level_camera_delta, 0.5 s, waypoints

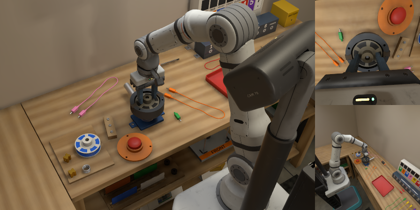R -14 955 989, 0 100 1, -85 0 -53, 44. Base. Camera 1920, 2 71 71, 100 -2 0

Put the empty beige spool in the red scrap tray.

R500503499500500500460 B500500500
